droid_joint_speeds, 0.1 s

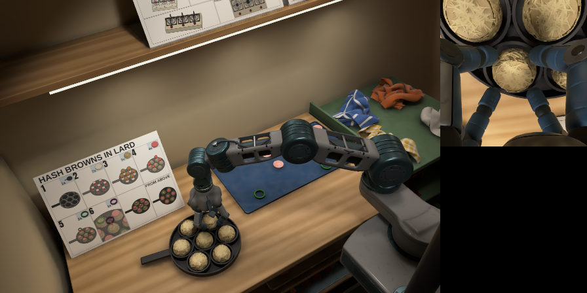R joints 3 -63 64 47 0 69 27, 495 449 46, 0 0 -100, 84 54 0, 55, tips 0 -37 157, 38 0 158, 0 37 157, -37 0 157. Torso joints 579. Base. Camera -227 685 1024, 69 -30 -66, -47 -88 -9

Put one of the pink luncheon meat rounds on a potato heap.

[-0.03, 0.07, -0.16, 0.02, 0.00, 0.14, -0.04, 0.73, 0.000, 0.060, 0.000, -0.066, 0.000, -0.005, 0.000, -0.056, 0.000, 0.056, 0.000, 0.000, 0.015, 0.000, 0.000, 0.00]
